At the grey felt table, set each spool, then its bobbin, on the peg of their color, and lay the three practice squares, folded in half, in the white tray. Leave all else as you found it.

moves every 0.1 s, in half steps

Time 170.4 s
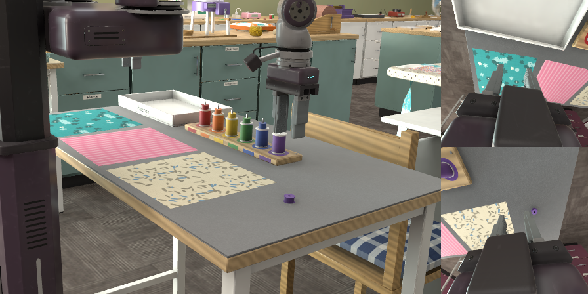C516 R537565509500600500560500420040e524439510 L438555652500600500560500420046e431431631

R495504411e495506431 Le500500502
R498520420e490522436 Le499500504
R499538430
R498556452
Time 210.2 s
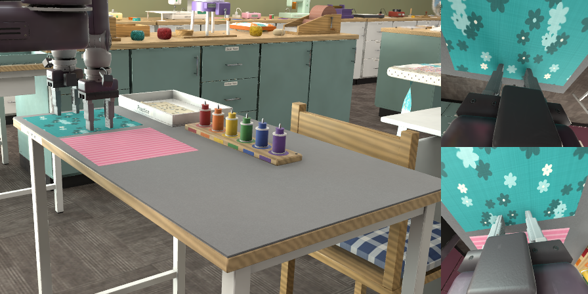C516 R422591615500600500578500562046e422465601 L389592656500600500421500438046e385465648

R500502498
L498500498
R498502498
hold
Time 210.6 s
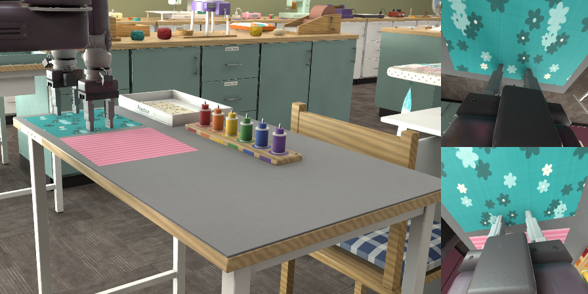C516 R422591615500600500578500562046e422466601 L388592656500600500421500438046e385465648

hold
hold
R498500498500500500490 L500500498500498500490
R498500498500500500490 L500500498500498500490
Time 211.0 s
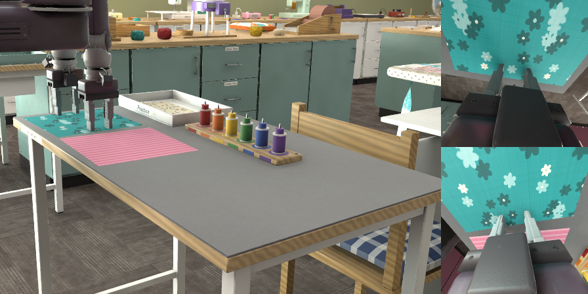C516 R422591615500600500578500562036e422466601 L389592656500600500422500438036e385465648

R500500498500500500490 L500500498500500500490
R500502498500500500490 L498500498500500500490
R500502498500500500490 L498500498502500500490
R499500496500500500490 L500500498502500500490
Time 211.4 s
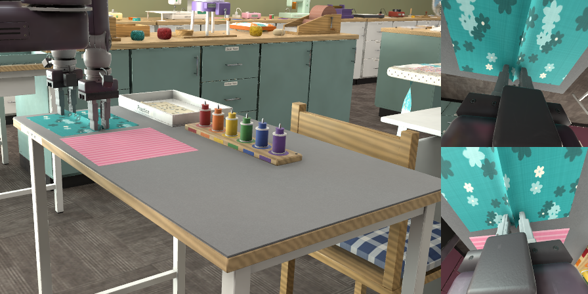C516 R422591615500600500578500562017e422466601 L388592656500600500422500438016e385465648

R499500496500500500490 L500500498500500500490
R500502498500500500492 L500500500500500500492
R500502498500500500494 L500500500500500500492
R500500498
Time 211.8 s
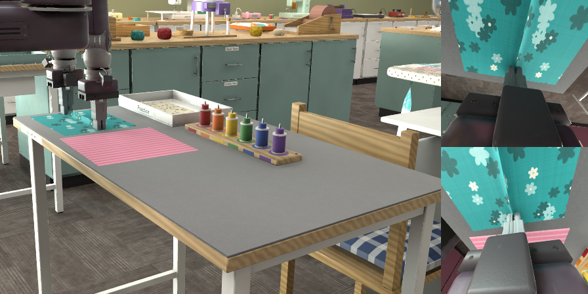C516 R422591615500600500578500562003e422466601 L388592656500600500422500438005e385465649

R500500498500500500495 L500500498500500500495
hold
R500502498
hold
hold
R500500498
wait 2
R500502498
hold
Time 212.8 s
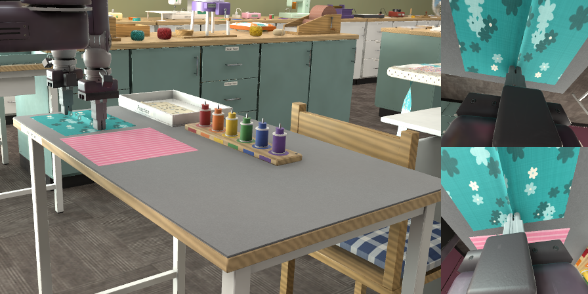C516 R422591615500600500578500562002e422466601 L388592656500600500422500438002e385465649

hold
R500500498
hold
L500502498
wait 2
R500490498 L500492498
R500478498 L500478498
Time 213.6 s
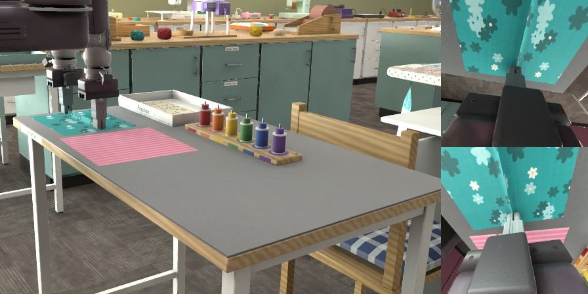C516 R422590615500600500578500562002e422465601 L388591656500600500422500438002e385464648

R498462498 L500460498
R498448498 L499448496
R499440496 L499440496
R499436496 L499436496
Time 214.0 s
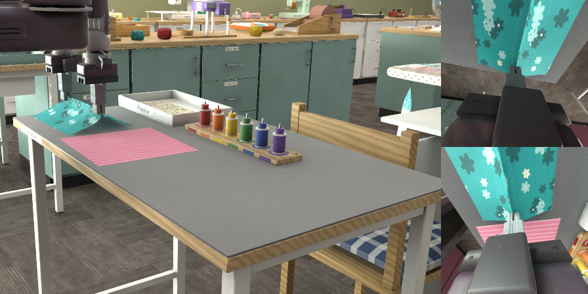C516 R422579615500600500578500562002e422455598 L388579656500600500422500438002e385454647

R500436498e499468485 L498434498e497438495
R500436498 L498434498
R500434500 L500436498
R498436498 L500436498500500500500
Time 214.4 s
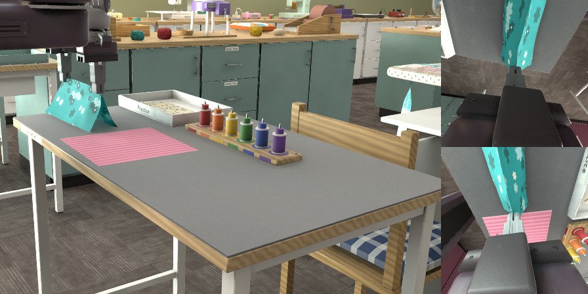C516 R422566615500600501578500562002e422443593 L389567656500600500422500438002e384441644

R502436498 L502434498
R507438504 L510438502
R522446513500500498500 L522446511500500500500
R534458520 L536456522500500498500
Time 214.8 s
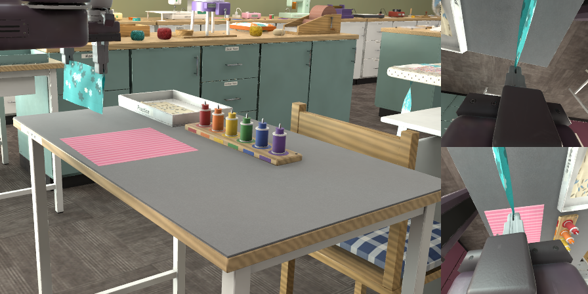C516 R425552617501600501578499562002e424433587 L392553658500600501422501438002e382431637

R545474527503500497500 L547472529501500496500
R552486532503502495500 L552486532503502495500
R554494533503502495500 L554494533503502495500
R554498533505500495500 L554496533505500495500
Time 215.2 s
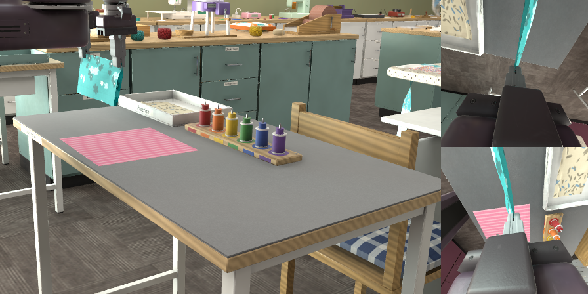C516 R434550624503600502579496562002e429433587 L401551665503600502421504438002e386430637

R552500532506500493500 L554498533506500493500
R552498532 L556498533
R553498530503502495500 L554498533503502495500
R554498533506502493500 L554498533506502493500
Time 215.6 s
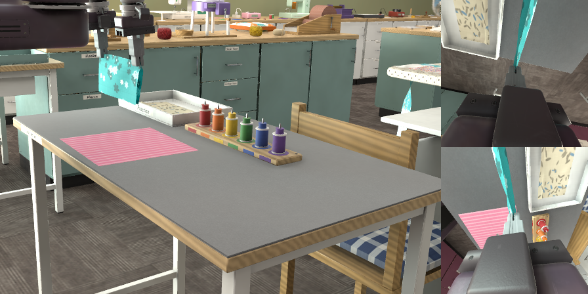C516 R446550631506600504579492561002e435436588 L413551673506600505421508439002e391433640

R552498532506500493500 L554498533506500493500
R552498532505500495500 L554498533504500493500
R553498530505502495500 L554496533503500495500
R552498532506502493500 L554498533505502495500
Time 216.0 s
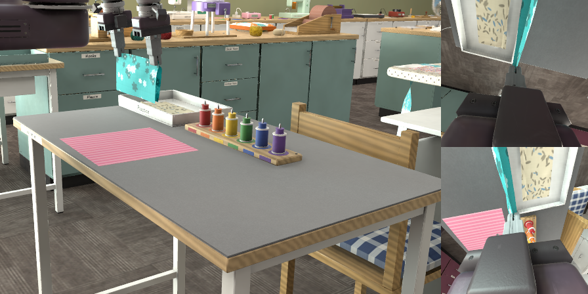C516 R457550639510599508579487560002e440440590 L425551680510599507421512439002e396436643

R552498532 L554498533506502493500
R552500532503500495500 L552498532506500493500
R552498532506500493500 L552496532505500495500
R553498530506500493500 L554496533503500495500
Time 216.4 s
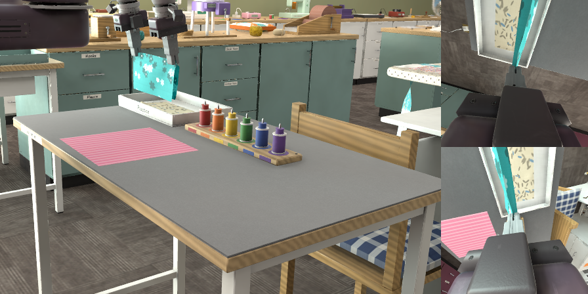C516 R469550647514599510578483560002e445445592 L437551688514599510421517440002e401441646

R553498530505502495500 L554498533504502493500
R552498532505502495500 L552498532506502493500
R552498532504500493500 L554496533505500495500
R554498533506500493500 L554498533505500495500
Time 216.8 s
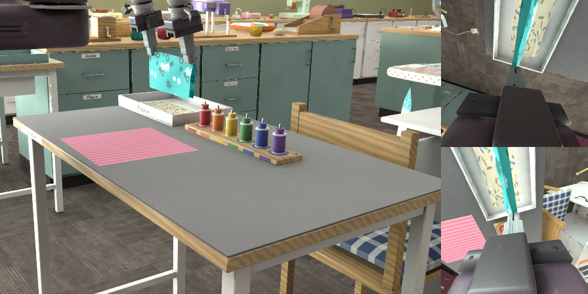C516 R482550655518598513578478559002e450452594 L450551697517598513422522441002e406446649

R554498533505502495500 L552498532506502493500
R552500532505502495500 L552500532
R548508531506500493500 L552506532503500495500
R549516529506500493500 L549516529506500493500
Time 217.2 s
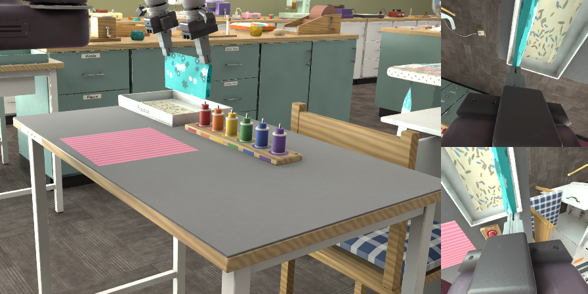C516 R491550662521597515578474557002e455463596 L460552704520597515422525442002e411454652

R541528526506500493500 L541526526506500493500
R532534522 L532532520506500493500
R520530513503500495500 L520530513
R509524504 L509522506503500497500
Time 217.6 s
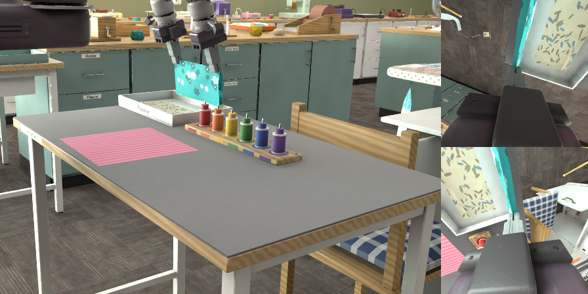C516 R499558667524595517577470557002e457478597 L467559709524596517423530443002e415464655

R502510498503500497500 L504510501
R501502496502500498500
hold
hold
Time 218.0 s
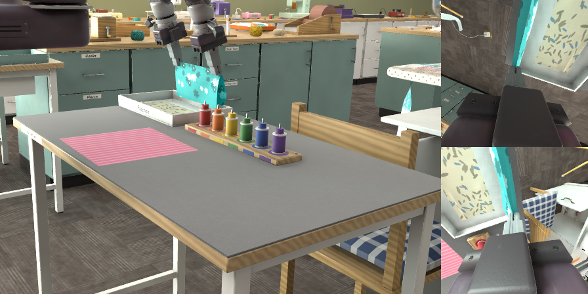C516 R500559667525595518577469556002e458479597 L468560709525595518423531443002e415466655

hold
hold
hold
hold
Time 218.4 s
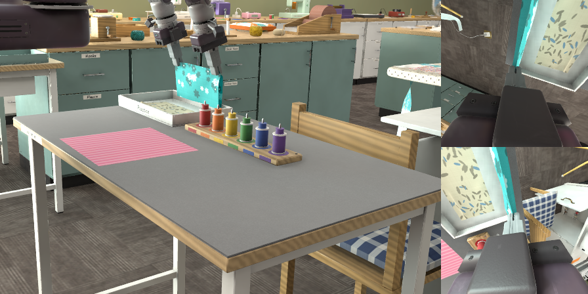C516 R500559667525595518577469556002e458480597 L468560709525595518423531443002e415466655

hold
hold
hold
hold
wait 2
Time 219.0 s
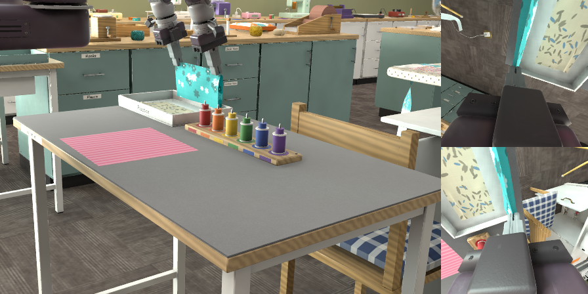C516 R500559667525595518577469556002e458480597 L468560709525595518423531443002e415466655

R494502492 L495502495
R488506489 L490506490
R483512486 L483512486
R478516481 L477516483502500498500
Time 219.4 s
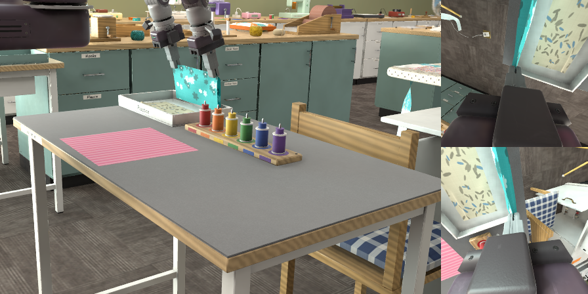C516 R497561666525595518577469556002e457477597 L465563707525595518423531443002e414465655

R472518477 L474518480
R471518475500500498500 L470520477
R471520475 L470520477500500498500
R472522477502500498500 L472522477
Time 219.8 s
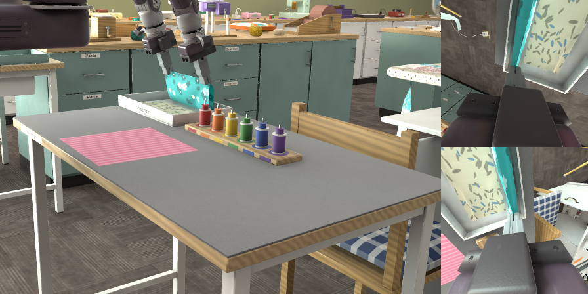C516 R491566661526595519576467556002e454471598 L459567703526595519424532444002e412464654

R472524477 L474524478500500498500
R472524477502500498500 L474524478502500498500
R474524478 L474524478502500498500
R474524480500500498500 L476524480503500497500
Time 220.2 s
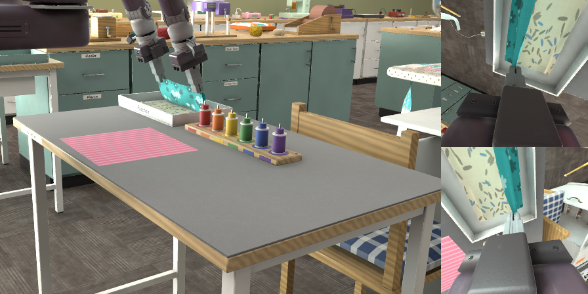C516 R486572657527594520576466556002e452469598 L454573699527594520424534444002e410464653

R474526480501500496500 L476526480
R474526480503500497500 L476526480503500497500
R476528478 L476528480
R478528479502500498500 L475526482
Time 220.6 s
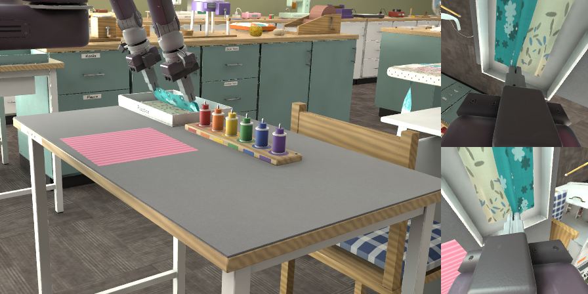C516 R480578653529593521575464555002e449471598 L449580695529593521425536445002e407468651

R478528481 L478528481500500498500
R475526482 L478528481
R476526480500500498500 L478526481502500498500
R478522481 L477520483
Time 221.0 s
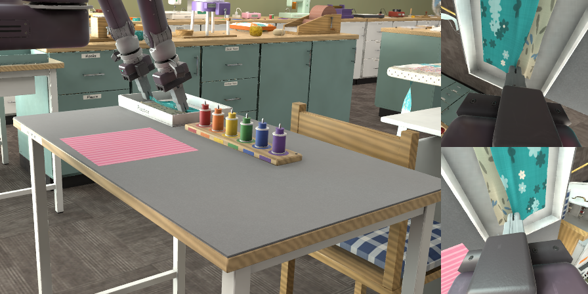C516 R476584650530593522575463555002e446474598 L444586691530593522425537445002e403474647

R481514483 L481512485
R486508489 L486508489
hold
R499500496 L499500496
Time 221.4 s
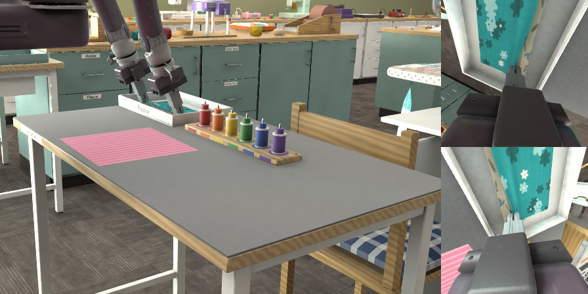C516 R473586648530593522575462555002e445475597 L442587690530593522425537445002e400476645

hold
hold
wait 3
R500498498500500500518 L500498498500500500518
hold
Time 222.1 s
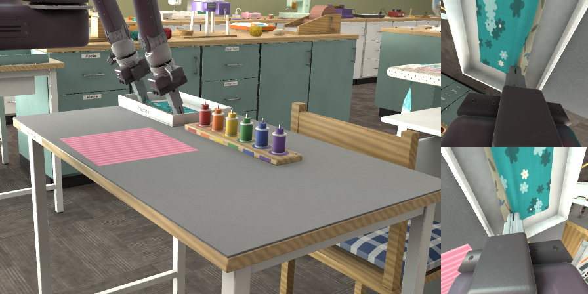C516 R473586648530593522575463555002e445475598 L442588690530593522425537445002e400476645

hold
R499498496
hold
hold
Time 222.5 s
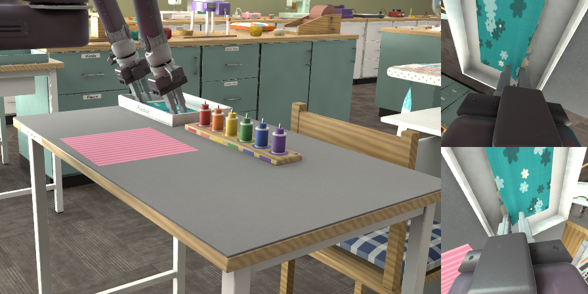C516 R473586648530593522575463555020e445475597 L442588690530593522425537445020e400476645

R498496498 L498496498
R495490495 L495490495
R492482492500500502500 L490482492498500502500
R487472487497500505500 L485472486497500505500
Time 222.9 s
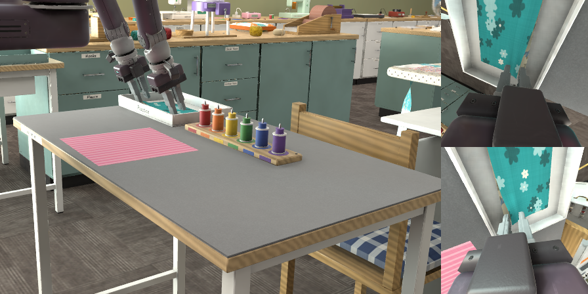C516 R473584648530593522575463555020e445473597 L441586689530593521425537445020e400475645

R483462484494500507500 L483462486496500507500
R481454483492500510500 L483454486492500510500
R483450484491500514500 L481450483489500514500
R485452486490500516500 L483452484488500516500
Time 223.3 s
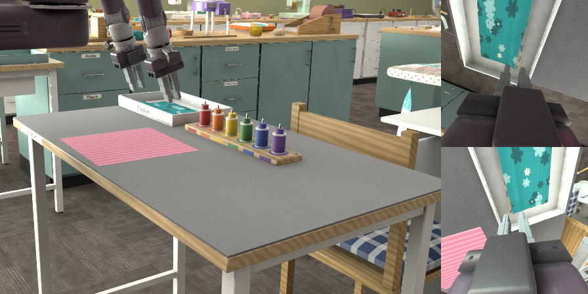C516 R469575645523596517577472557020e445462597 L437577687523596516423528443020e402462648

R485456486491500514500 L485454486490500516500
R486466489491500512500 L486464489491500512500
R490476492494500509500e502492498 L490476492494500509500e508474508
R495486495e500496498 L493488494
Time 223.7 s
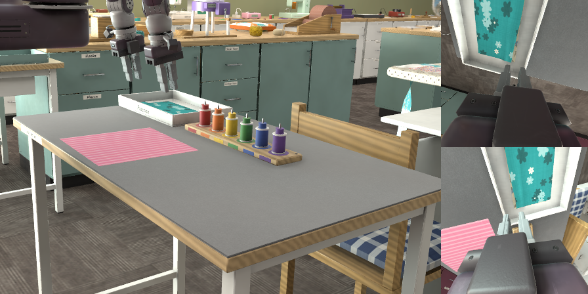C516 R466568643515598511579482558020e446456596 L435569685514598510421518442020e405452650

Re502500500
L500498498
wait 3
R498498498
hold
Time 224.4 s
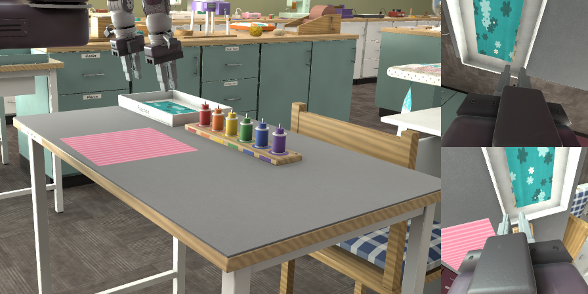C516 R466568643514598511579482558020e446456596 L435569685514598510421517442020e405452651

hold
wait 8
R496498483498500502526 L495496485500500502526
R491500467497500503500 L491496467497500503500
R488500446497500505500 L487496448497500505500
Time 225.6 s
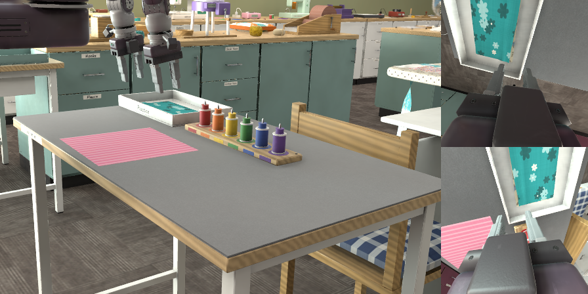C516 R465568640513599509580484558046e446454595 L434569682513599509420516441046e405450650

R483498429494502509500 L483498431494502509500
R478496417492502510500 L479498419493502511500
R477498413492502510500 L478498415492502510500
R479500409492502510500 L478498413492502510500
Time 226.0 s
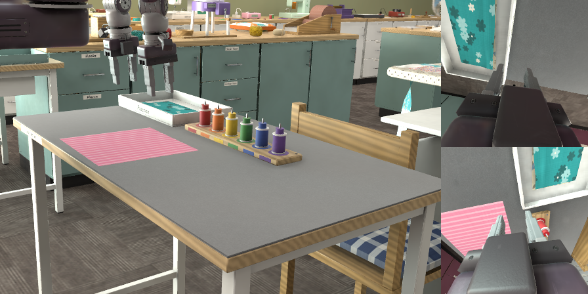C516 R461568624507600505581492558046e447448591 L430569666506600505419508442046e408446644

R481500410493502511500 L483500412492500510500
R486500409494500509500 L489500411494500507500
R492502406495500505500 L492502410495502505500
R496504407497502503500 L498504409
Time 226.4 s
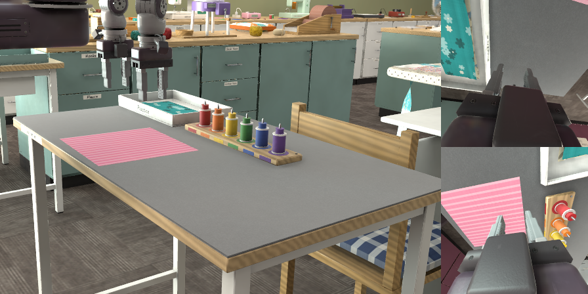C516 R459568607501600501581498558046e451444586 L427569650501600501419502442046e412444635

R500506410 L502504410
R504506411 L506504409
R506506411e520500484 L508504410500502500500e513504433
R506506409e521502488 L508506412e498508428
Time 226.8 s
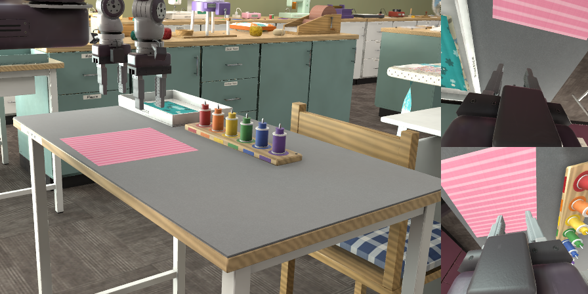C516 R460570585500600500582500557046e457443581 L428570628500600500418500443046e417444623

R506506409e551508473 L508506412
R506508409500502500500e557516466 L506508409
R507516415e557526464 L508514412
R504532427 L508532426
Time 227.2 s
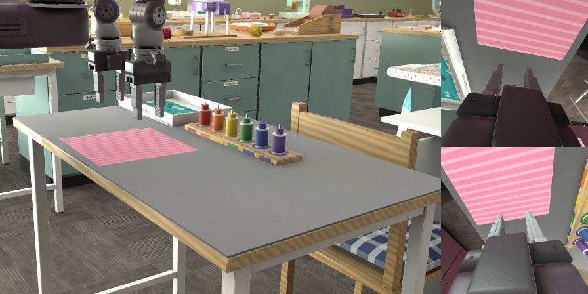C516 R462572566500600501582500557046e469446573 L430573610500600500418500443046e419446608

R504544444 L506544444500502500500
R502544466 L504544464
R500534484 L504532482
R497518493 L501516494
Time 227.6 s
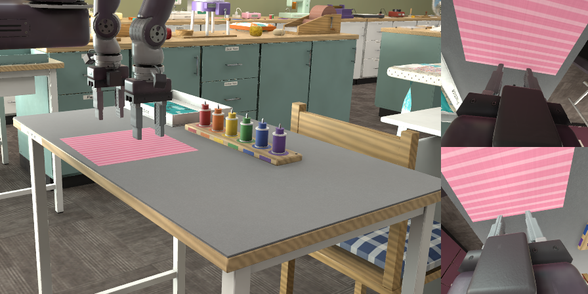C516 R463581558500600500582500557046e477457570 L431581602500600500417500444046e425454601

Le480508500
Le477504501
hold
L500500500
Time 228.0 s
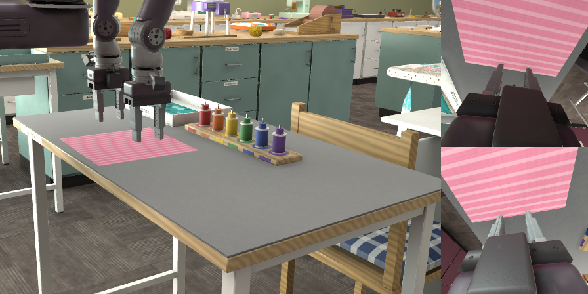C516 R463582557500600500582500557046e477458570 L431582601500600500417500444046e423455601

hold
hold
hold
hold
R498498502 Le489502502
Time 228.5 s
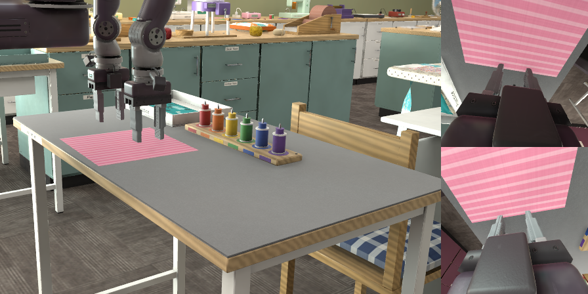C516 R463582557500600500583500557046e477458570 L431582601500600500417500444046e423455601

R497498503 L498500502
hold
L498498502
Le489500502
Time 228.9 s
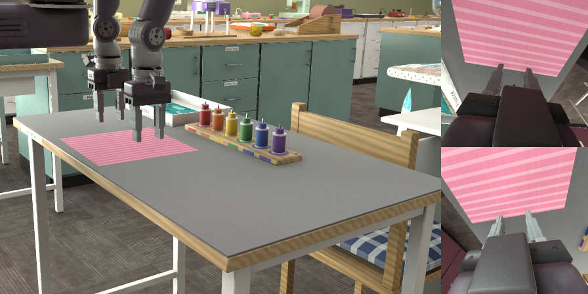C516 R463582558500600500583500556046e477458570 L431582602500600500417500444046e423455601

hold
R498502500 L498502500
R498508500 L498506500
R498516500 L498514500
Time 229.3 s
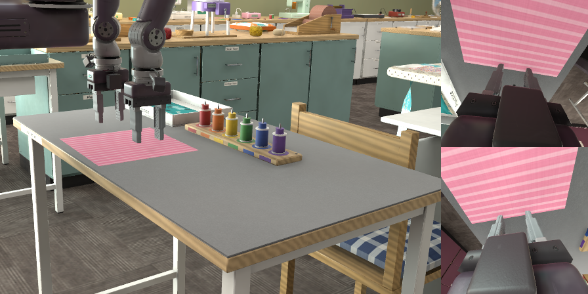C516 R463582558500600500583500557046e477459571 L431583602500600500417500444046e423456602

R496522501 L498522500
R496526501 L498526500500498500500
R496528499 L498528500
R498524500 L498524502e514524503
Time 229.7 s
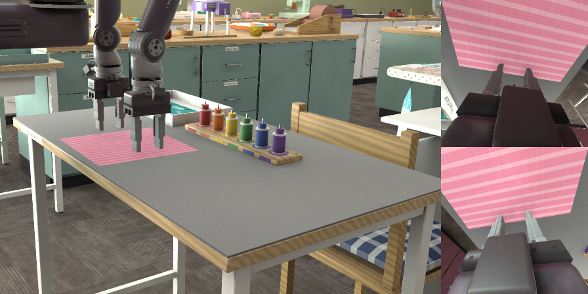C516 R462588558500600500582500557046e478465572 L431588602500600500418500443046e425461601

R498518500 L498516500e516518504
R498510500 L498510500e508510502
hold
hold
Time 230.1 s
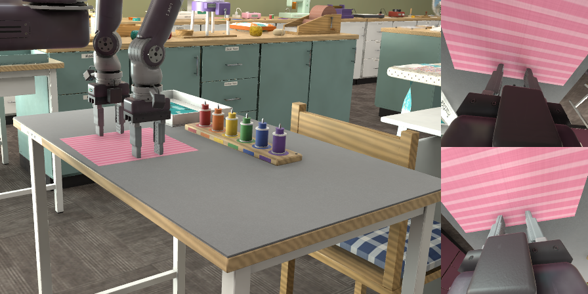C516 R462591558500600500582500557046e478468572 L431592602500600500418500443046e427464602

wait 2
R498500500
hold
R498502500 L498500500
L498502500
